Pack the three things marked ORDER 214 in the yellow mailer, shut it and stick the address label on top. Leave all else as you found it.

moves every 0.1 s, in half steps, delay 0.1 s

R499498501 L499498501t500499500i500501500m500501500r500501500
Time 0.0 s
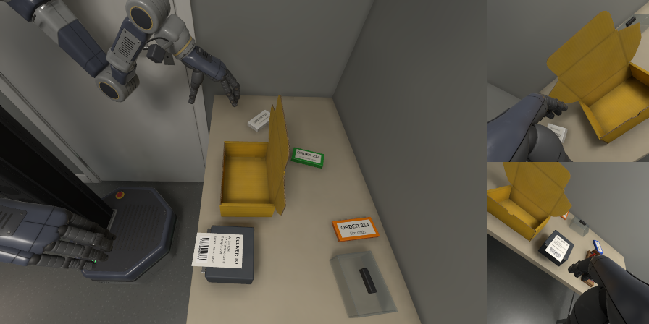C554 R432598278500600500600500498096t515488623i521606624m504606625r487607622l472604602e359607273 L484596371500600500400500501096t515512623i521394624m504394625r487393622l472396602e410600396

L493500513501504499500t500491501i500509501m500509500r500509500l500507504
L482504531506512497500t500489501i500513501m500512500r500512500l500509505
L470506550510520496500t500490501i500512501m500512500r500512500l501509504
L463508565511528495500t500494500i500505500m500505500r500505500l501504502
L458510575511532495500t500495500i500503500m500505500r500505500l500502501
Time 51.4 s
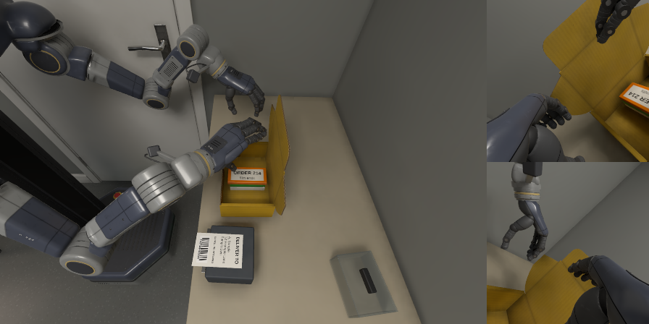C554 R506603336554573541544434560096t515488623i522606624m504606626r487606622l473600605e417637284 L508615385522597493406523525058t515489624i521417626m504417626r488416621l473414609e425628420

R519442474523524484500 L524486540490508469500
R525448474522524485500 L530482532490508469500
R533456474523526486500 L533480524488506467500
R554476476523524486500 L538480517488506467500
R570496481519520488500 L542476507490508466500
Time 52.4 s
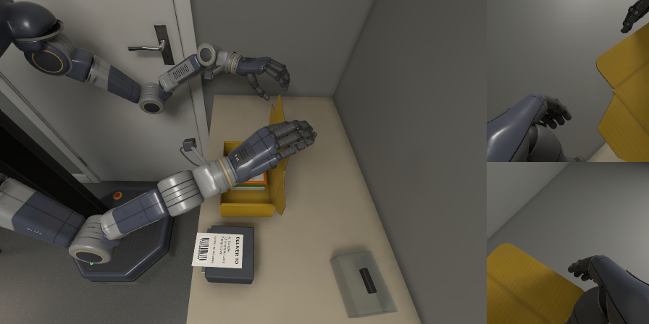C554 R528590325580547537543412520096t515488623i522606624m504607626r487606622l471604602e418638290 L531603394569565470440576526058t515489624i521417626m504417626r488416621l473414609e418635422

L502496496499500496500
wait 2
L497498500
hold
L497496500
L496496498
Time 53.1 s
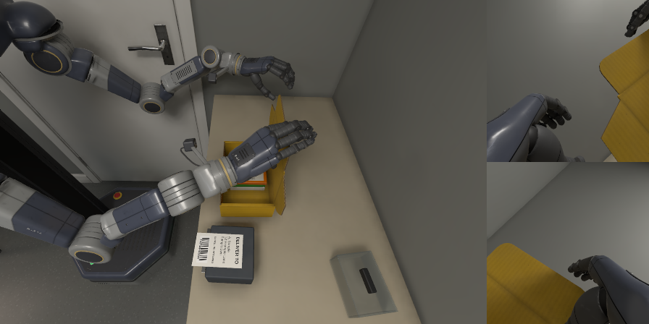C554 R528590325580547537543412520096t515488623i522606624m504607626r487606622l471604602e418638290 L533601393572562468444579525058t515489624i521417626m504417626r488416621l473414609e419634422

hold
hold
hold
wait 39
R494506500
R489514500
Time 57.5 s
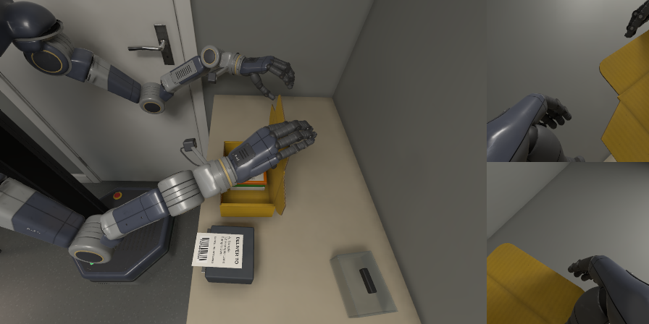C554 R528590325580547537543412520096t515488623i522606624m504607626r487606622l471604602e418638290 L533601393572562468444579525058t515489624i521417626m504417626r488416621l473414609e419634422

R483520500501498499500
R477520499
R472520499
R469516499
R463514499
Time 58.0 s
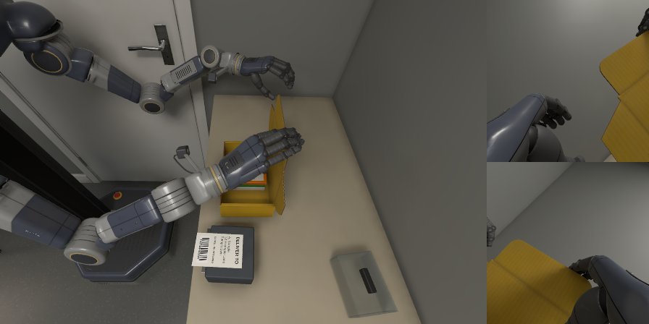C554 R523595325580546538542411520096t515488623i522607624m504607626r487606622l471604602e412642290 L533601393572562468444579525058t515489624i521417626m504417626r488416621l473414609e419634422

R459516500i499497501
R459524500499500499500i499495502
R462534500500500497500i499493503
R466544502503500497500i499490504
R474552502501500499500i499486506
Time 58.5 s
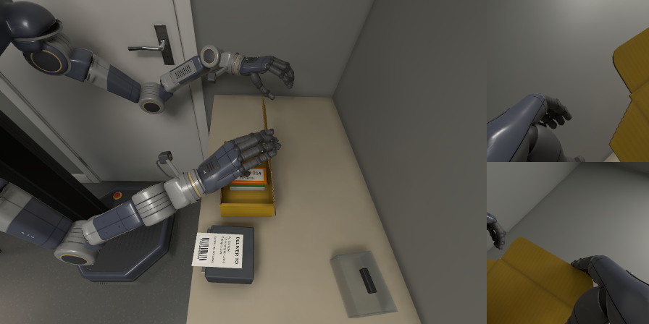C554 R512599325582543538538410518096t515488623i522616620m504607626r487606622l471604602e403649291 L533601393572562468444579525058t515489624i521417626m504417626r488416621l473414609e419634422

R483562502500498500500i499482507
R491572503500498503500i498479508m499499500r500499500
R499572501i498477508r500498500
R500554500498500504500i499482505
R499538499497500506500m500499500
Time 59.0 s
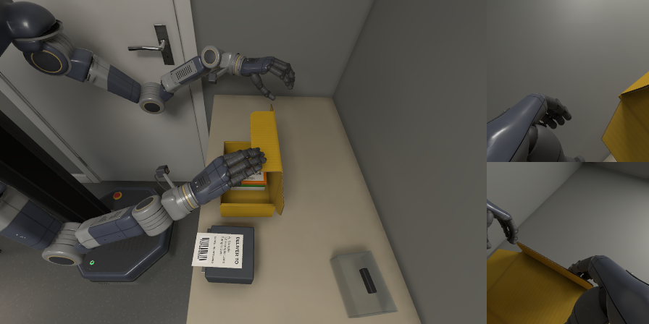C554 R507613326582540540536408517096t515488623i521603625m504607625r487606622l471604602e391655292 L534602393572562468443579525058t515489624i521417626m504417626r488416621l473414609e419634422

R501528499497500506500i499491502
R503518497497500506500i499494502r500501500
R501508499i499496501
R499494499i500498500
R494482500i500499500
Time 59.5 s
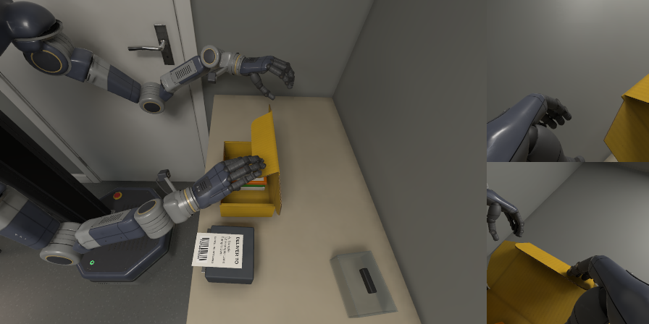C554 R507617326581543539539410519096t515488623i521599626m504607625r487608621l471604602e389655292 L533601393572562468444579525058t515489624i521417626m504417626r488416621l473414609e419634422

R492466500497500503500i500500499
R492454500498500504500i499500500
R496448498498500504500
R500444497498500504500i500498501
R501450499
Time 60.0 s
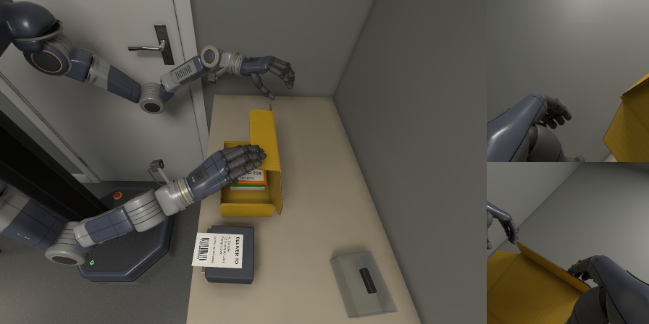C554 R506606325580546538542411520096t515488623i520601626m504606625r487607621l471604602e393654292 L533601393572562468444579525058t515489624i521417626m504417626r488416621l473414609e419634422

R500462500i501503499
R499478501i500506498
Ri500506498
R497498500
hold
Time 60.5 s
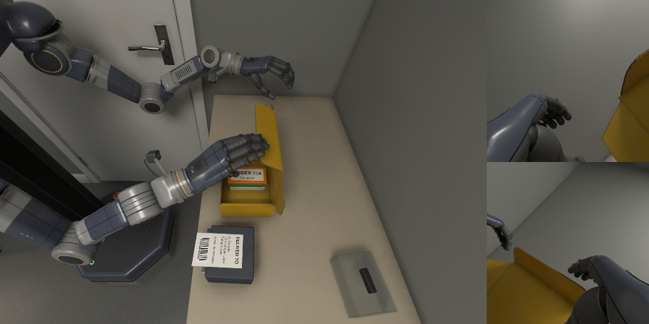C554 R507600325580547538542412520096t515488623i521605624m504606625r487607621l471604602e399651291 L533601393572562468444579525058t515489624i521417626m504417626r488416621l473414609e419634422

Ri500501500
hold
hold
hold
R510496485499500501500t500509501i500495501m500495500r500494500l501496502 L497498489
R524494467t500516501i500488501m500488500r500487500l501491505 L496498476
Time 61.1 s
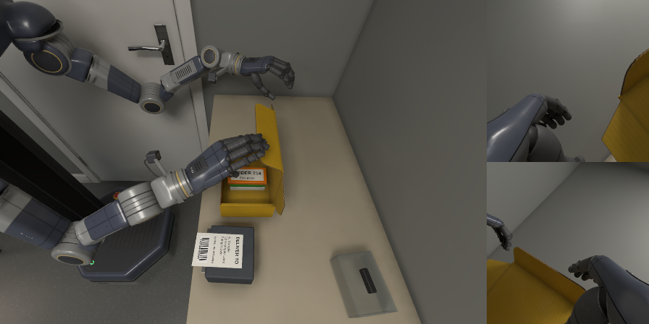C554 R506600325580547538542412520096t515488623i521606624m504606625r487607621l471604602e399651291 L533601393572562468444579525058t515489624i521417626m504417626r488416621l473414609e419634422

R537492446498502504500t500515501i500487501m500488500r500488500 L497500470499500499500
R549492432497502506500t500512500i500488500m500488500r500488500l500494503 L497500473
R554492427497502506500t500506500i500488500m500488500r500488500l500492503 L496498484
R556494428496502507500t500506500i500495500m500494500r500495500l500491502 L496498496
R557498432495502510500i500495500m500495500r500495500l500494502
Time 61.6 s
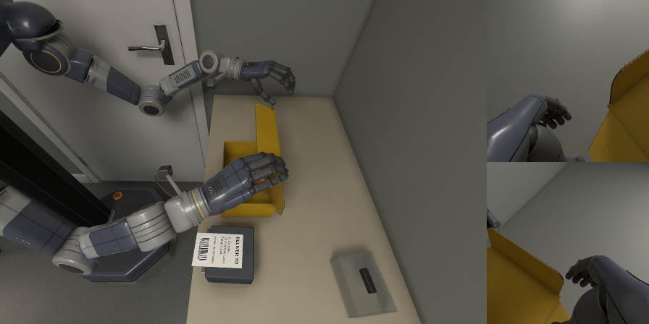C554 R518598310578551536546414522067t515507624i521588625m504589625r488590621l472594608e408644284 L533601386572561468444579524058t515489624i521417626m504417626r488416621l473414609e419635419

R558502439495502510500t500504500i500499500m500500499r500497500l500497500
R549510459495502510500t500508500i500496500m500498500
R536516480495502510500t500502500i500499500
R517510495497502506500t500498500m500498500
R503502500t500496500
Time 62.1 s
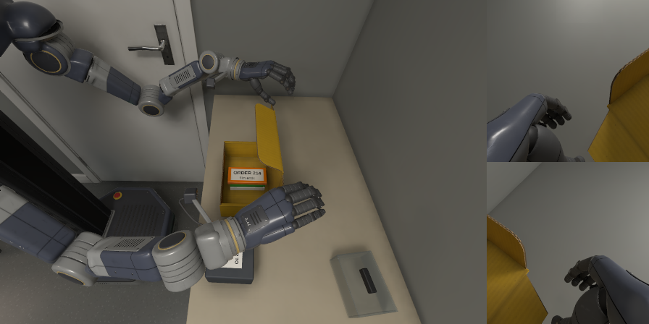C554 R532601297573560533555420525055t515514624i521583625m504585625r488584621l472586609e418634278 L533601386572561468444579524058t515489624i521417626m504417626r488416621l473414609e419635419

Rm500499500
hold
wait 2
R497498503 L500500500
hold
hold
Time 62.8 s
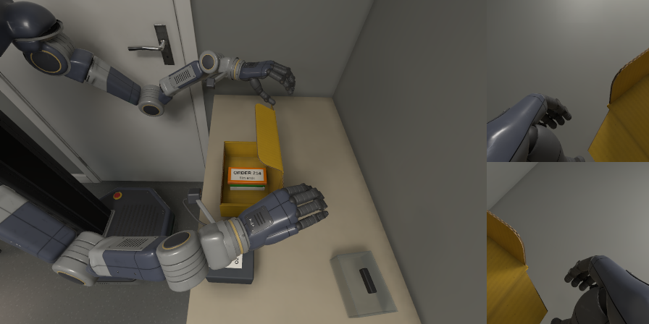C554 R533601296573560532555420525058t515511624i521583625m504583625r488584621l472586609e418633278 L533601387572561468444579524058t515489624i521417626m504417626r488416621l473414609e419635419

hold
R497498508 L497498494
R498500516 L496498487
R497502520499500501500 L493500481500502497500
R494502520 L491502481
R488502519500498500500 L488504484
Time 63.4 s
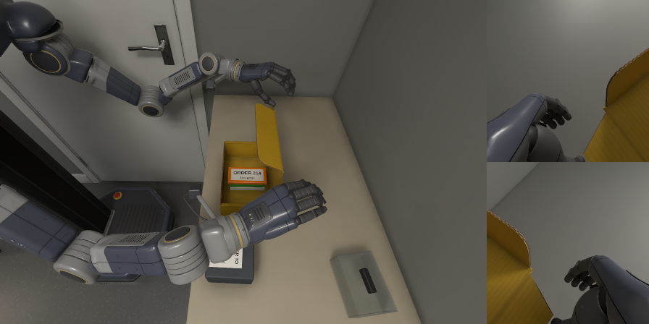C554 R533602299573561532556421525058t515511624i521583625m504583625r488584621l472586609e418634279 L533602384573561468445580525058t515489624i521417626m504417626r488416621l473414609e419636418

R481504515501496499500 L482504487500502500500
R476506515501492499500t503500500 L476506487499506499500t503500500
R473506515501492499500t506500500 L472506485499508499500t505500500
R470506520501488499500t508500501 L469506479499512499500t507500501
R467502529501484499500t509500501 L468502472497516500500t509500501
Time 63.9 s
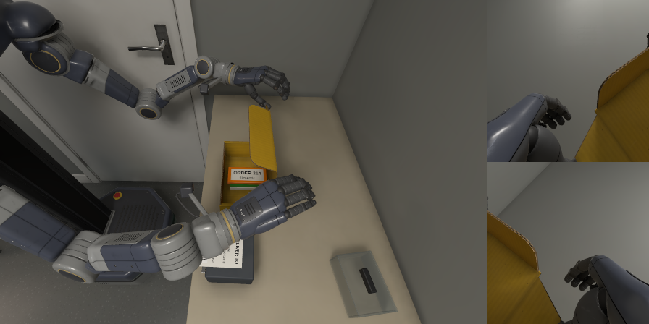C554 R528603302572560535554420527059t509510624i521583625m504583625r488584621l472586609e415637280 L528603381573559466447580527058t509490624i521417626m504417626r488416621l473414609e416639418

R469496537503482497500t511502501 L468498464496518498500t511498501
R473492542504480496500t511503501 L473494460496522496500t511497501
R482494536504480496500 L483494464497520497500t508496500
R491494528503484497500t505503500 L491494476497514497500
R497494517501490499500t504504500 L493494484499508499500
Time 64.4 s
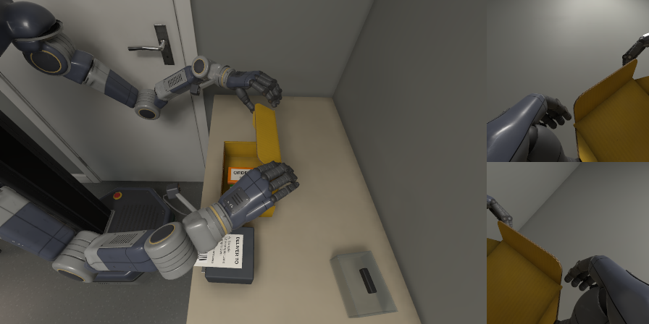C554 R521602311567557548546418534060t517509625i521583625m504583625r488584621l472586609e414638280 L521602372567557453454582534060t517491625i521417626m504417626r488416621l473414609e415640419

Rt503504500 L497496494499504499500t503496500
R496498501t502504500
Rt501504500e497498494 L497498500t501496500
Rt500504500
Lt500496500
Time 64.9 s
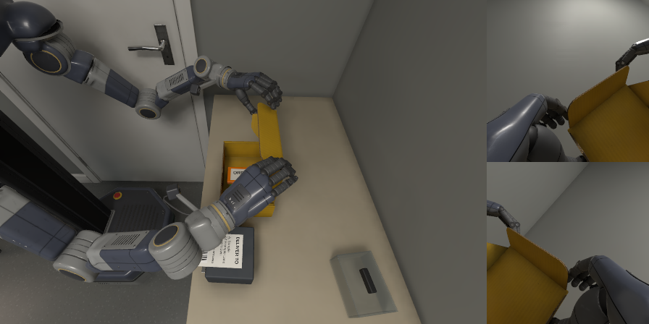C554 R521602313565557551544418536059t518510625i521583625m504583625r488584621l472586609e415637280 L521602370565556449456583535059t518490624i521417626m504417626r488416621l473414609e415639419

R499498501t500503500
R500500508500498500500 L499502493500502500500t500497500
R500504517499494496500t500503500 L499504484503506497500t500497500
R499510523496490490500 L499510479504510493500
R498518521496488487500 L498518477505512487500
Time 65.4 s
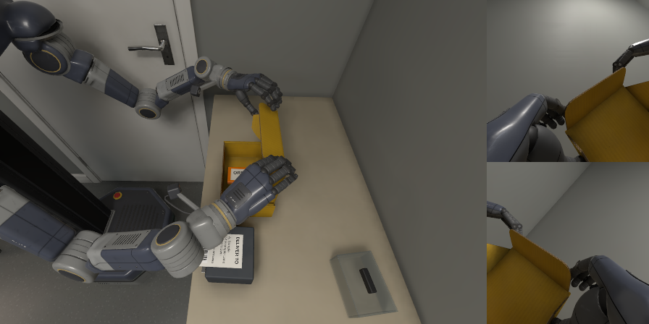C554 R521602314564556552542417537058t516511625i521584625m504583625r488584621l472586609e415637280 L521602369565556449458583537058t516489624i521416626m504417626r488416621l473414609e416639418

R492524515498488483500t501502500 L492524486502510484500
R484524507501490480500t501501500i501499500 L485524492500508483500t501499500i500502500
R476520504502494484500t501500500i501498500 L477520497499506484500t501500500
R470518503503498489500t502499500i501497500 L470518498496504487500t501501500i500503500
R465518500507498487500t502498500i501496500 L463520499492502488500t502502500i500504500
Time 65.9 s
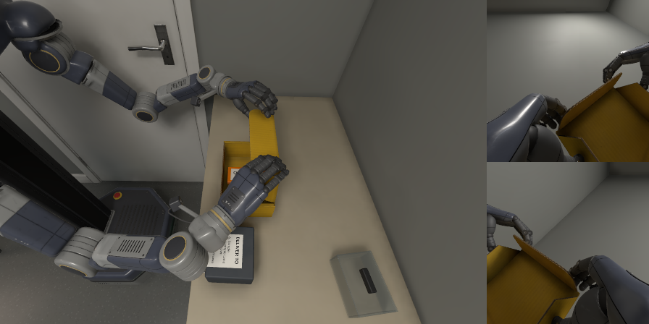C554 R518606317567547557526413541057t514513624i521586625m504584625r488584621l472586609e412641283 L518606366568547444473587541056t515487624i521415626m504417626r488416621l473414609e412642417

R459522500512498486500t503498500 L459524500489502486500t502502500
R456526500512500486500t503498500i500495500 L458526502489502486500t503502500i500505499
R455530499509500486500 L456530503492500486500
R455532499505498485500t504499500m500498500 L456532503495500486500m500502499
R458532499500496486500t504500500i499495500m500497500 L458534502499502487500i500505500m500503499
